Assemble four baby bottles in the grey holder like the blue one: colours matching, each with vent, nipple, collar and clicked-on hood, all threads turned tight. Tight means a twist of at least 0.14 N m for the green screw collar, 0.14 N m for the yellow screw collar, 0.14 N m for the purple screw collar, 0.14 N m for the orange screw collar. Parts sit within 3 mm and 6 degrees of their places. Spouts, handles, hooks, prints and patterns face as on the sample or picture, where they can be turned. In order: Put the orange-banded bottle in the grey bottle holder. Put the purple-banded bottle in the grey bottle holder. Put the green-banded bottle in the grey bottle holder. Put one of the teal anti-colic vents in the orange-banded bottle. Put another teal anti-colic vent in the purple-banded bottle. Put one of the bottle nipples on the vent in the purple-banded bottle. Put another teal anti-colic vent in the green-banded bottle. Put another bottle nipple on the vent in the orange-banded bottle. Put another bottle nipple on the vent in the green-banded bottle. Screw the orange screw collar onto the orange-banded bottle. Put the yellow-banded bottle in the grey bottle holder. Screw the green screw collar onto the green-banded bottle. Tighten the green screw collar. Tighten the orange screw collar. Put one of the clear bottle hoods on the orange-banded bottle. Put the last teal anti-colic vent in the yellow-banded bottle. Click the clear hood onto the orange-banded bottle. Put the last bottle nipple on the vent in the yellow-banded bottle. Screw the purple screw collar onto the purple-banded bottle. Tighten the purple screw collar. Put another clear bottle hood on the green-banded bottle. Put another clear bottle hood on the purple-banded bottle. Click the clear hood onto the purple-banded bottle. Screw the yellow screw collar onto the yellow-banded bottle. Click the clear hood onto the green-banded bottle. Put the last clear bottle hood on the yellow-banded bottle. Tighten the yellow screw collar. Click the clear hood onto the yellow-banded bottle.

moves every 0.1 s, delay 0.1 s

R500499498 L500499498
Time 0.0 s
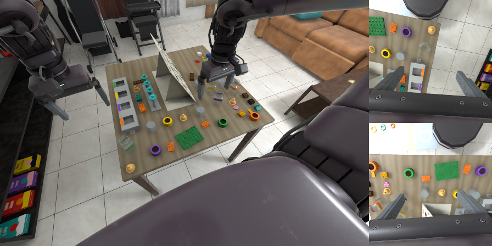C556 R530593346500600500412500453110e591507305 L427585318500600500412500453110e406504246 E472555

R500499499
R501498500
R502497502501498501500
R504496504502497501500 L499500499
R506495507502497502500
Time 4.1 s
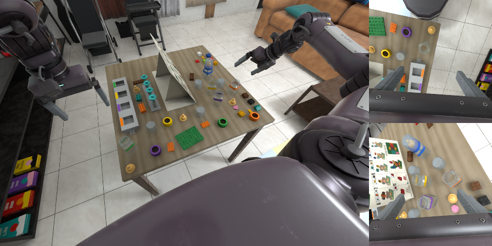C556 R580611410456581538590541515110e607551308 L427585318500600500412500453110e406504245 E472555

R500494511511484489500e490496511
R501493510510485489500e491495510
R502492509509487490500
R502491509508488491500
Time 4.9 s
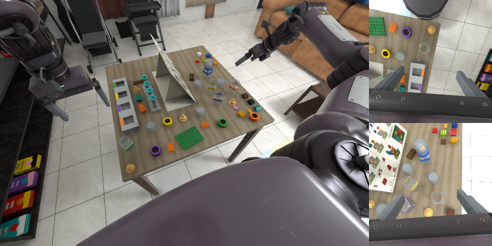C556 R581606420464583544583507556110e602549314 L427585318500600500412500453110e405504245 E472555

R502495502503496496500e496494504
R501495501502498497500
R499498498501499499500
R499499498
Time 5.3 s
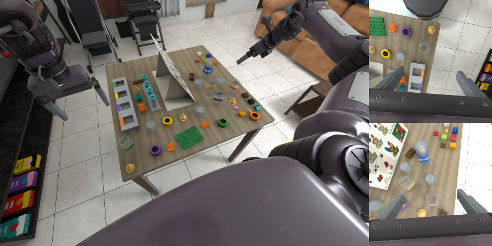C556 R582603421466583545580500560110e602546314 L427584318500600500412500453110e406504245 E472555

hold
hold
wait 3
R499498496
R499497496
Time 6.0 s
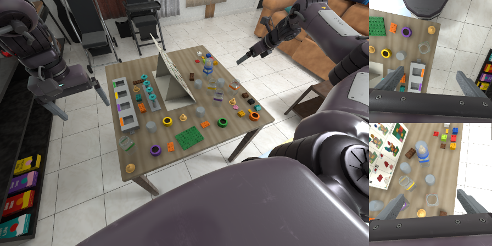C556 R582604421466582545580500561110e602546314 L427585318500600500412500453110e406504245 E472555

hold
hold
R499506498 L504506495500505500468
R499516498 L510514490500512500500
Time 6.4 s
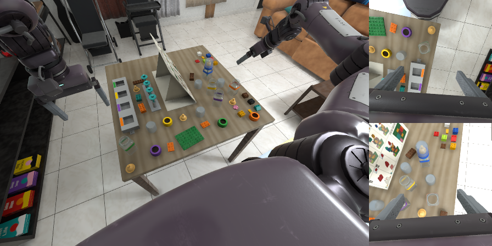C556 R582603421466582545580500561110e602547314 L427585318500600500411500454110e405504245 E472555

R500530498 L517525483500521500500
R500542498 L524535477501529500500
R500547498 L528541473501533500500e495508504
R500545498 L530542472500535500500e500507508
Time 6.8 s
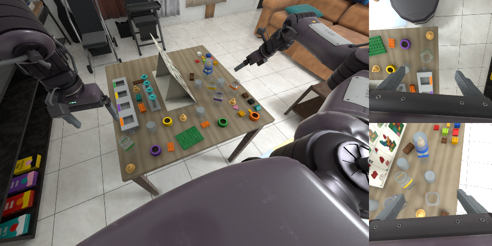C556 R582619420466583545580500560110e602551314 L436598310499600500401499488090e402507245 E472555

R500534498 L530543472500536500500e502510513
R500521498 L530543473500535499500e504512517
R499508499 L526543475500534499500e507513520
R499501498500500499500 L522542479500531500500e510515523
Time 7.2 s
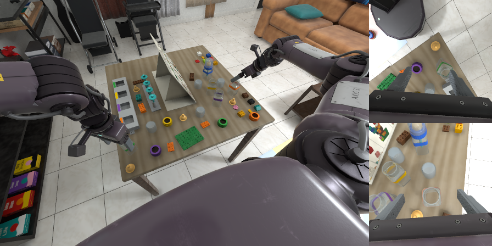C556 R582633420466583545580500561110e601554315 L449617298500600500409500541078e403512251 E472555

L514533486500519500500e508514519
L506522493500507500500e505511513
L502510497
L500503498
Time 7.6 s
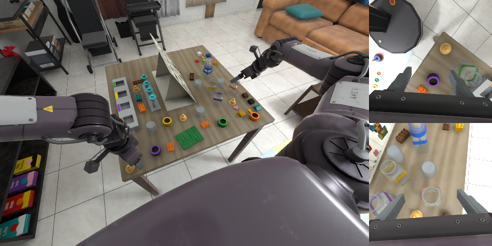C556 R582633420466583545580500561110e601554315 L454630293499600500422500562078e406516257 E472555

hold
hold
hold
hold
L499498499
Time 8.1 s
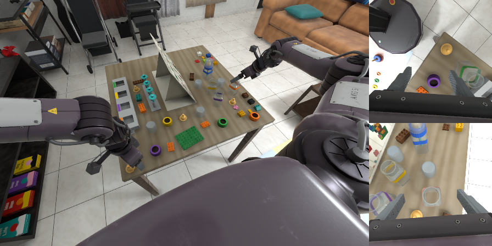C556 R582633420466583545580500561110e601554315 L455630293500600500421500562078e406516257 E472555

L499498498
hold
hold
hold
R499503499
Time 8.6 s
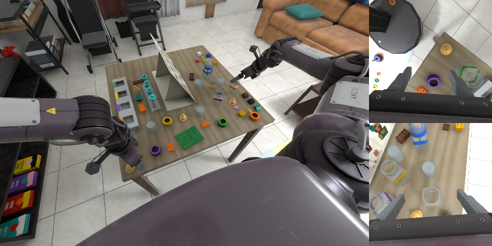C556 R582633420466583545580500561110e601554315 L454630293500600500421500562078e406516257 E472555

R499509500
R499517500
R500524499
R500526499
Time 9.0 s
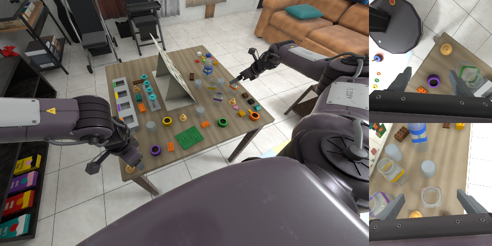C556 R582639421466583545580500561110e599557317 L454630293500600500421500562078e406516257 E472555

R500523499
R500516498
R499509498
R500503498
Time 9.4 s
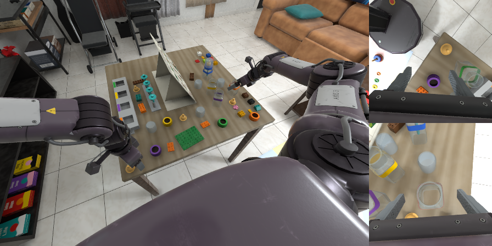C556 R582648421466583544580500561110e596560318 L454630293500600500421500562078e406516257 E472555

R499500498
hold
R499498498500500501460
R500498498500500501460
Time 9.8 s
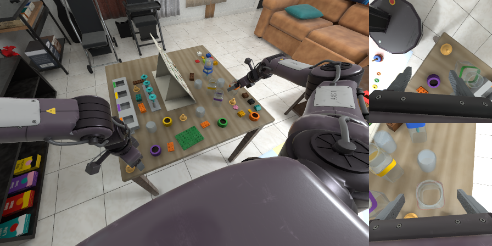C556 R582649421466583545580500561110e596560318 L454630293500600500421500562078e406516257 E472555

R500499498500500500460
R499499498501500499460
R499498499501500500460
R500498499500500500500
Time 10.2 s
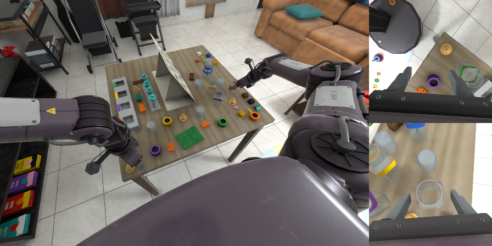C556 R582649421466582545580500561069e597560318 L454630293500600500421500562078e406516257 E472555

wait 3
R499499498500500500495
hold
hold
R499489498 L503500492
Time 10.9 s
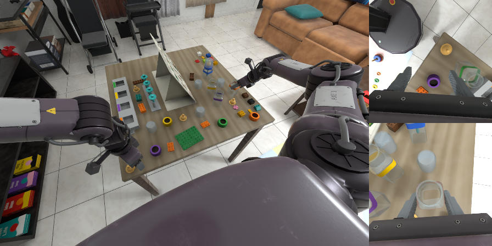C556 R582649421466583545580500561053e596560318 L454630293500600500421500562078e406516257 E472555

R499478498 L508500484500501500500
R498460497500501500500 L514499473
R494447494500502500500 L517499466e502499502
R485444487500502500500 L514499470e503498502
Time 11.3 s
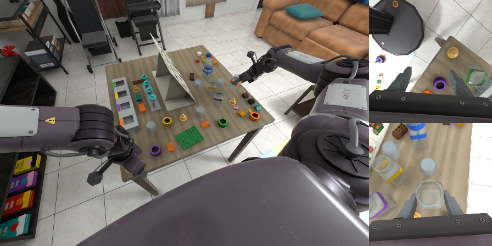C556 R581634420467583545581500559053e601554314 L460630283500600500422500562078e406516257 E472555

R475448480500502500500 L509499480e503499502
R464461474500503500500 L505500490e502501503
R456475469 L501500496e501500502
R451488465500502500500
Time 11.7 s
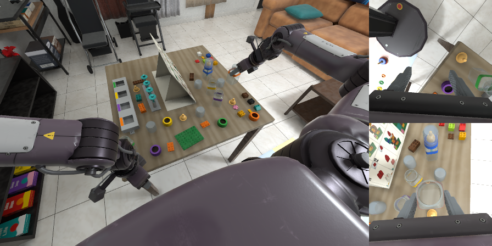C556 R566617410469583547583499556053e609551306 L463630278500600500422500562078e407516258 E472555

R450496463500502501500
R450501462500502501500
R450503463500502500500
R449504465500502500500
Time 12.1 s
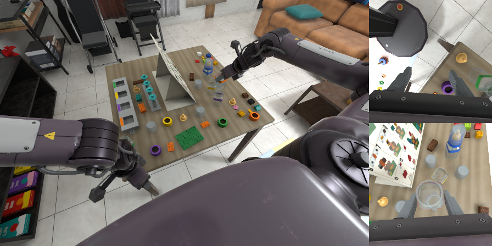C556 R544617394470582548585499553053e611551303 L463630278500600500422500562078e407516258 E472555

R447504466500502501500
R447504467499502500500
R446504469499502500500e478498527
R445503471500502500500e471495531
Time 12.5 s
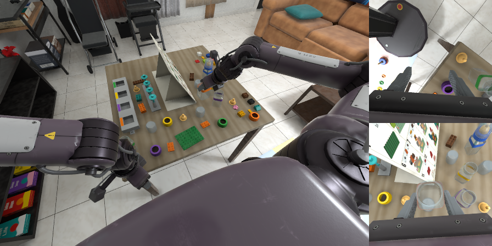C556 R521619380472583549586500550053e605552311 L463630278499600500422500562078e407516258 E472555

R445503472500502500500
R444503475500503500500
R443504476500503500500
R442504478500502500500
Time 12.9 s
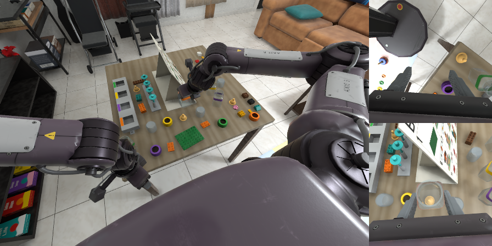C556 R496621369474583550588500547053e587550326 L463630278499600500422500562078e407516258 E472555

R442504480500502500500
R441503481500503501500e435498522
R440503483
R440503484501502500500
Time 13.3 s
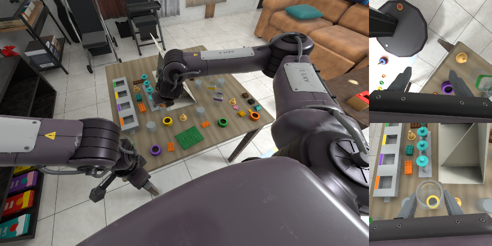C556 R471623362475583550590500544053e560550335 L463630278499600500422500562078e408515258 E472555

R440504484500503500500
R440503485
R441504485500502500500
R443508485501502500500
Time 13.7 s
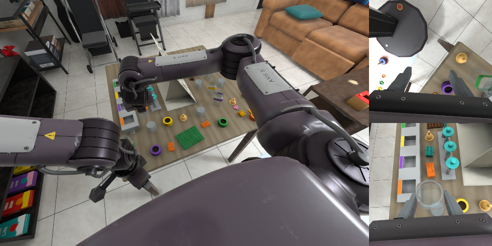C556 R445625356478583551592500540053e531552334 L463630278500600500422500562078e408515258 E472555

R448512487501502501500
R466514491
R484515495
R495509499
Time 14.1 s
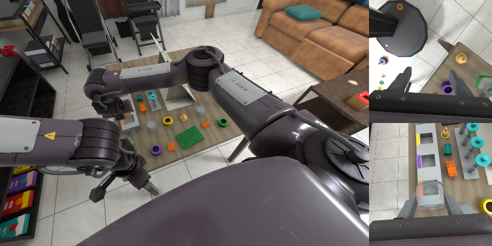C556 R429631352478582552592500538053e515556327 L463630278500600500422500562078e408515258 E472555

R501503500500500500500
hold
hold
hold
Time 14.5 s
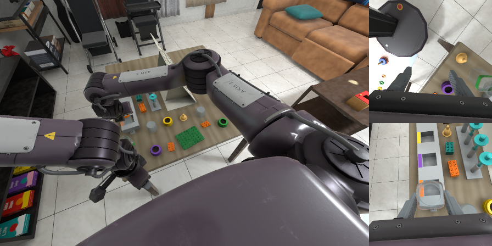C556 R428632352478582552592500538053e514557327 L463630278500600500422500562078e408515258 E472555

hold
R502499500 L502500500
hold
R502499500
hold
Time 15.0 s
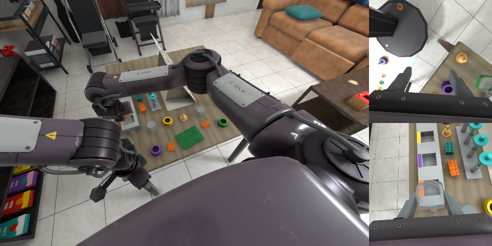C556 R428632353478583552592500538053e515557327 L464630278500600500422500562078e408516258 E472555

hold
R499501504
R497503511
R494507518
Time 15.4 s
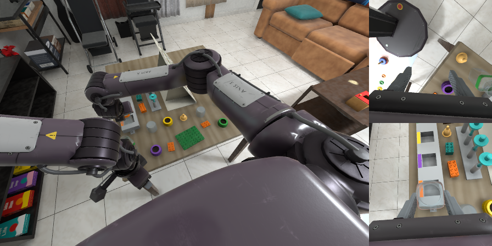C556 R428633354479583552592500538053e514557327 L464630278500600500422500562078e408516258 E472555

R492510521
R495513514
R499514506
R501513500
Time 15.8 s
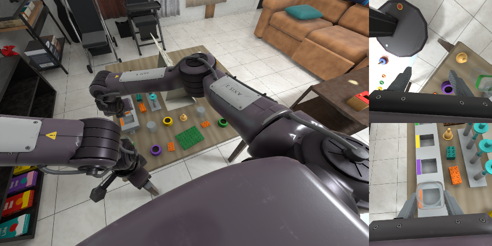C556 R425638361479583552592500538053e512560325 L464630278500600500422500562078e408516258 E472555

R501511499
R501511499
R502512500
R501511500
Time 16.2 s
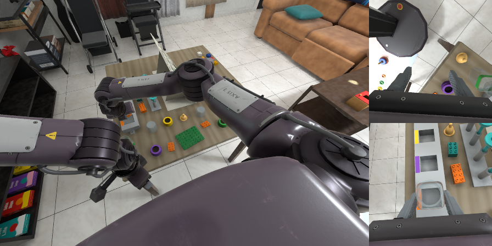C556 R425644362479583552592500538053e512563324 L464630278500600500422500562078e408516258 E472555

R501508499
hold
R501500499
hold
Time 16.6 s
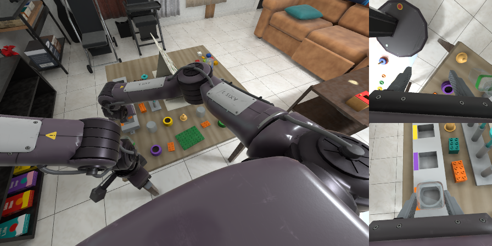C556 R425647362478582552592500538053e511564324 L464630278500600500422500562078e408516258 E472555

hold
R501499499500500500521
hold
hold
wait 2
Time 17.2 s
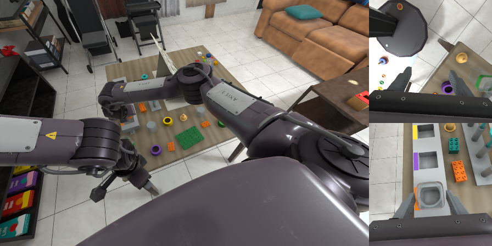C556 R425647362479583552592500538074e511564324 L464630278500600500422500562078e408516258 E472555

hold
R501498499
R501490499
R501480499500500500504
R503466500499499500500e504482505
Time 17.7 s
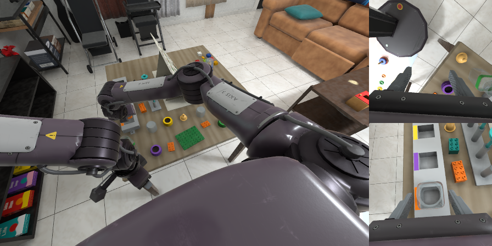C556 R425644362478582552592500538074e512562325 L464630278500600500422500562078e408516258 E472555

R507457499498497500500e510476508 L500499500
R524463499497494498500 L496499507
R542475499495492497500 L489498518
R555488501493490497500 L479497534e493500494
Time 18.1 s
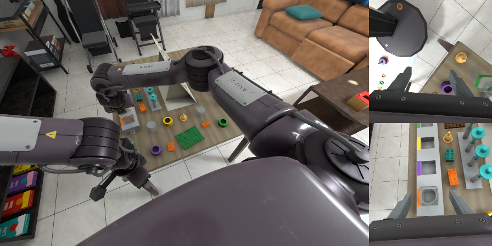C556 R432629362477585548590500544078e524553332 L462630281500600500422500562078e407516258 E472555

R561497501493488496500 L471497546e495500496
R563500500493488495500 L466497552e498502500
R563501500493489495500 L464497553e502504505
R563501501494489495500 L465500552501500499500e502510509
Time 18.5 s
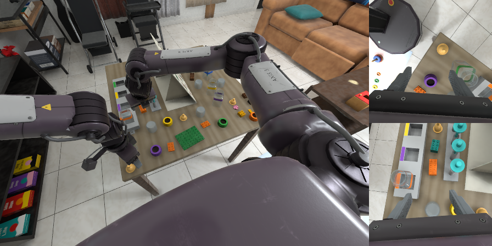C556 R458627362475590535581500559078e551550336 L448629301500600500422500562078e406516257 E472555

R563501504494488494500 L468504548e501519513
R562501507494488494500 L477510532e502521514
R562501510494489494500 L488514517e501520512
R561500514494489494500 L496510506e500514507
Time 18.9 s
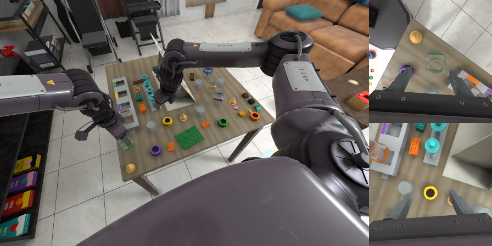C556 R485628364477595522569500572078e575549331 L436632319501600500422501562078e406524261 E472555

R559499516495488494500 L499503500
R558499520495488493500
R557499523496489493500
R555500526496489493500
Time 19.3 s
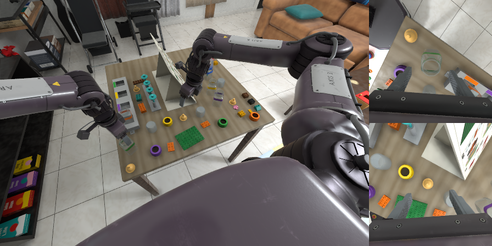C556 R511627373483598511556500583078e586548326 L435634320501600500422500562078e405525262 E472555

R555500528496489493500e498487500
R554499529497488493500e491479503
R553498531498488492500
R551503529498489492500
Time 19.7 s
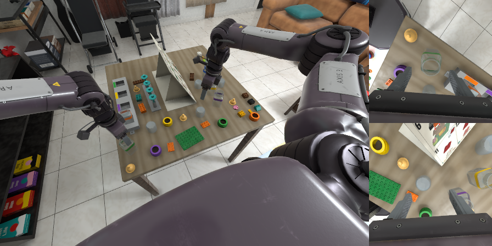C556 R536628386492600503540500592078e585542326 L435634320501600500422500562078e405525261 E472555

R547508526498490493500
R533513517499493495500
R516514508
R505508502
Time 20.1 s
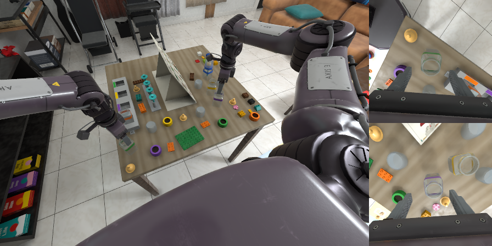C556 R553632396500600500529500596078e579544329 L435634320501600500422500562078e405525261 E472555

hold
R499499498
hold
hold
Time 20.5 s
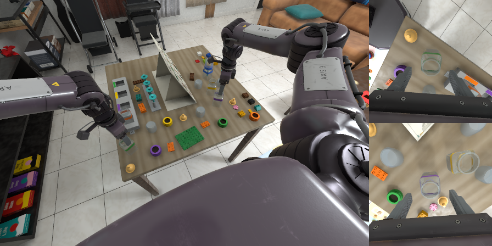C556 R554634397500600500529500596078e579544329 L435634320501600500422500562078e405525261 E472555

hold
R499499497
R498499497
hold
R499498498
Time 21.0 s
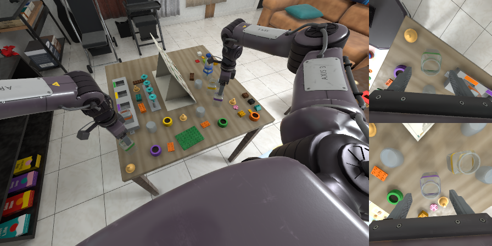C556 R553634396500600500529500596078e579544329 L435634320501600500422500562078e405525261 E472555

hold
hold
R500503498 L500504499
R500509499 L499509499
R499518499500499500500 L499518499e499519507
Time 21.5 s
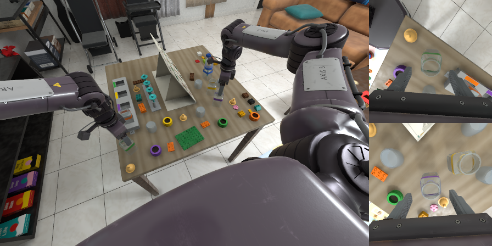C556 R553636396500600500529500596078e579545329 L435636320501600500422500562078e405526262 E472555

R499525499 L499525499500500501500e497527508
R500526499 L499527498e501523509
R500523498 L499524498500500500500
R500516498 L500517498
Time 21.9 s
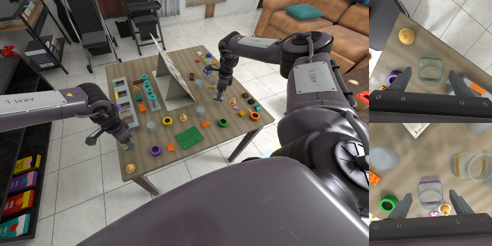C556 R553647396500600500528500596078e577550330 L435647320500600500422500562078e405536265 E472555

R500509498 L500510498e500513503
R499504498 L500504499
hold
L500499499
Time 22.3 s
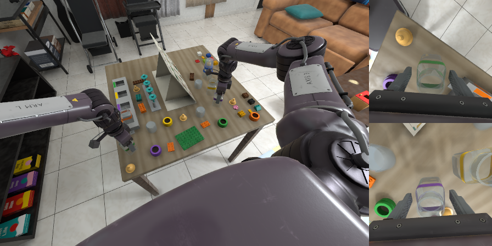C556 R553650397500600500528500596078e576551331 L435650320500600500422500562078e404539265 E472555

R500498498500500500472 L500499499500500500472
hold
hold
hold
hold
